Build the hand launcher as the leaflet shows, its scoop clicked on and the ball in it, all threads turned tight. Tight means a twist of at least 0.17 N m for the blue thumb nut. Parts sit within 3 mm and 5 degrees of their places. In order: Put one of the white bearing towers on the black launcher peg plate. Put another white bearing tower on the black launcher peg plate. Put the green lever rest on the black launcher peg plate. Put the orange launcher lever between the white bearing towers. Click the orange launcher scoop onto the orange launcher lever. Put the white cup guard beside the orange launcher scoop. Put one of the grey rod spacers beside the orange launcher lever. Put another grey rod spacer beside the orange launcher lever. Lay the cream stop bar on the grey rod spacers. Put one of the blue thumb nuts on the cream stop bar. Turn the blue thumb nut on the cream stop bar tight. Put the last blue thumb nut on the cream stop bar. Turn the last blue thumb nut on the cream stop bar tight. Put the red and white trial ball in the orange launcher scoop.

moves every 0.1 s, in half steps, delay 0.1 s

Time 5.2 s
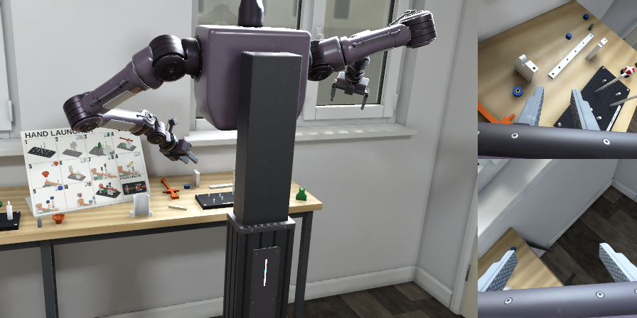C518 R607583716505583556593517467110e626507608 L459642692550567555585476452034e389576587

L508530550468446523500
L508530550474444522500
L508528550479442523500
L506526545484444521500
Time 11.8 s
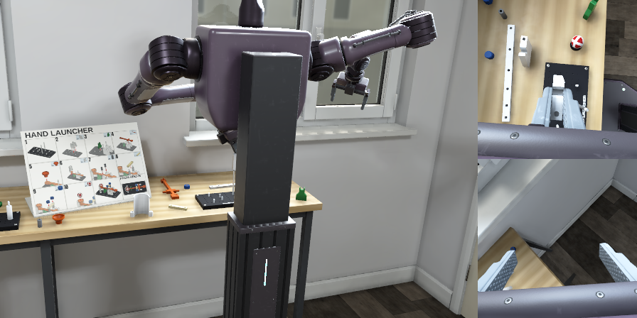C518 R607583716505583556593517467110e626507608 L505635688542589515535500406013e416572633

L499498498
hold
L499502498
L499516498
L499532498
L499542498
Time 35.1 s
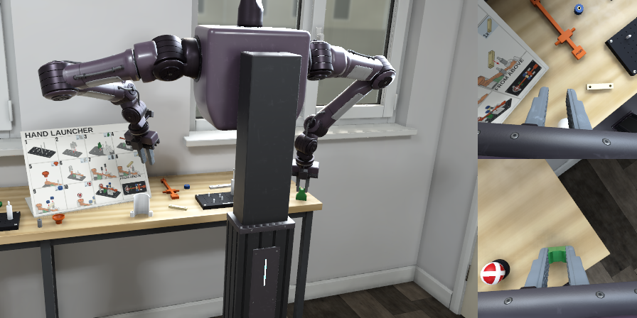C518 R567667690505595530598500483021e617545659 L422635662514593535592500462023e378551574

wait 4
R500476494
R497450486499498498500
R483426483497486497500
R466412483494472496500
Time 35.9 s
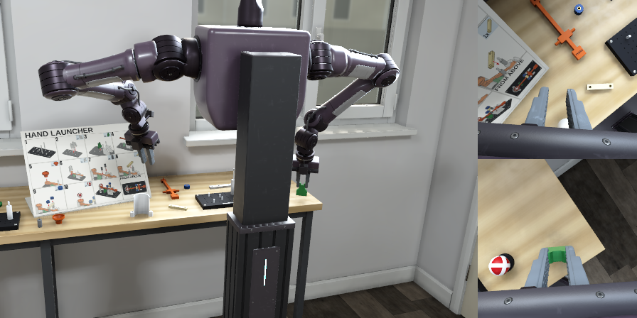C518 R567661689505595530599500483021e619542656 L422635662514593535592500462023e378551574

R450408486490460495500
R440410488488450496500
R432416489488444496500
R425424487490440495500
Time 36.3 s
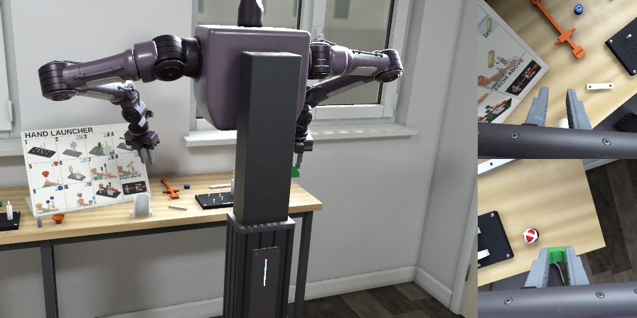C518 R555639686499597524598497518021e621538653 L422635662514593535592500462023e378551574

R414438487490438495500e454490570
R404454489490436497500e439486582
R398470489492436501500
R393482488492438503500
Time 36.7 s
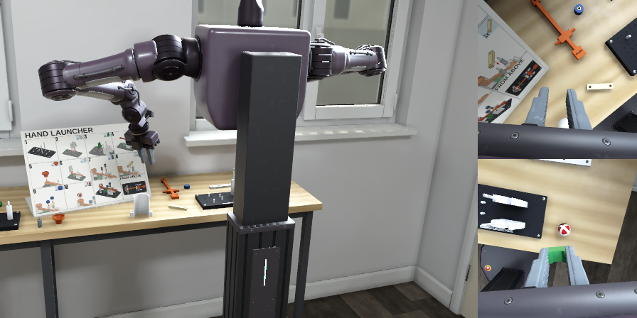C518 R535627683492599514578497562021e612536666 L422635662514593535592500462023e378551574

R391492489495440504500
R391500489496442506500
R391506489496442508500e412504550
R394512490499440509500e411502541
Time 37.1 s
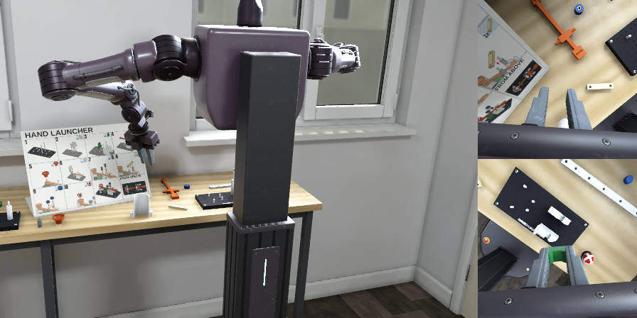C518 R510626681485599504542502591021e594536681 L422635662514593535592500462023e378551574

R400526488500440511500
R407542485500438513500
R432564483503442514500
R460584483503448514500
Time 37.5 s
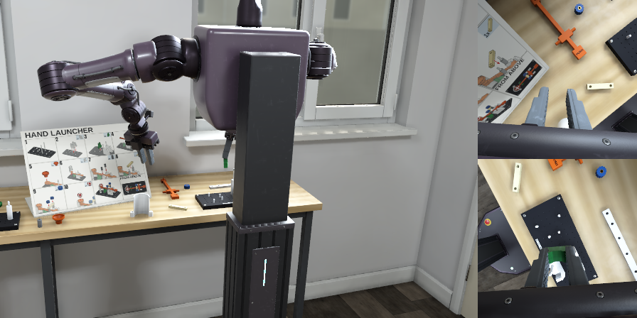C518 R488634678477597495494504600021e575539689 L421635662514593535592500462023e377551574

R492592484502462512500
R513588484501474508500
R521568488502484506500
R519542493501492504500
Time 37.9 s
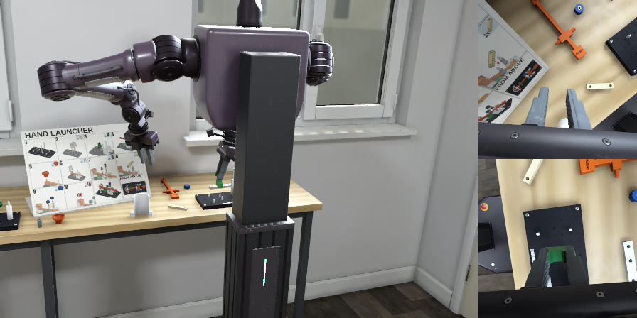C518 R486653675473596489467502595021e570549688 L422635662514593535592500462023e377551574

R512520498
R506506498500500500500
hold
hold
hold
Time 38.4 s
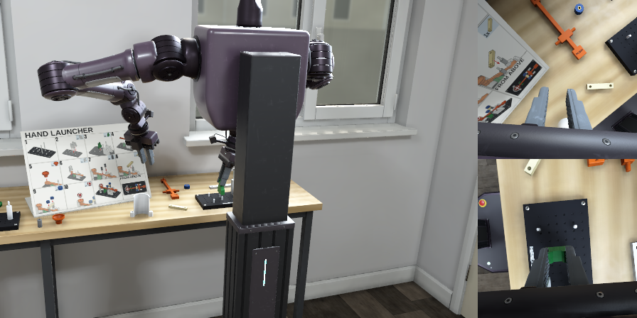C518 R487657674472595489465501594021e571552687 L421635662514593535592500462023e378551574

hold
R504498499
R504498500
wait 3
R501508497
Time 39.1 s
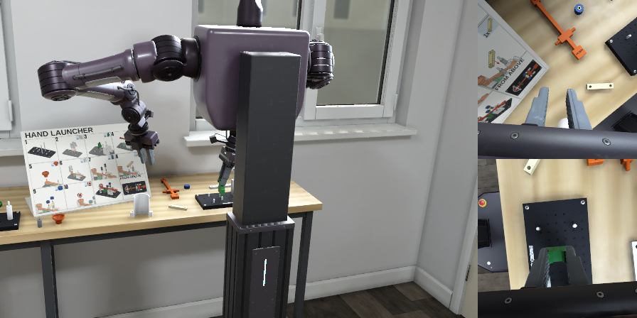C518 R488657675472595489465501594021e571552687 L422635662514593535592500462023e377551574

R501518497501500502500
R501518497
R501512497
R503510497
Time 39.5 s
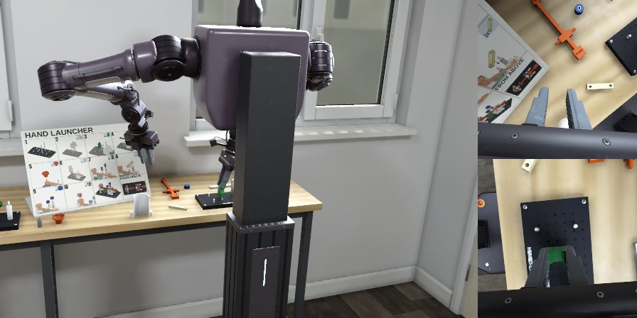C518 R487661674471595489465500594021e571554687 L422635662514593535592500462023e377551574

R504510499
R502510499
R501508497
hold
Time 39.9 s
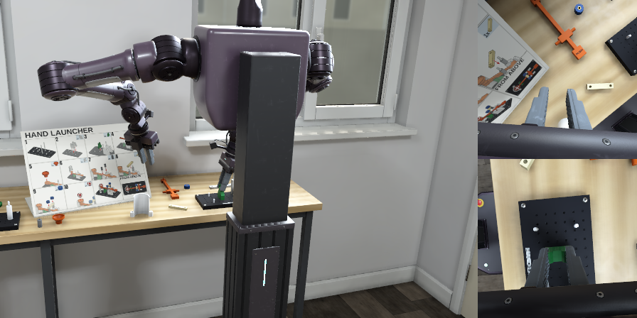C518 R487663674471595489465500594021e570555686 L422635662514593535592500462023e377551574

hold
R504502499500498500510
hold
hold
hold
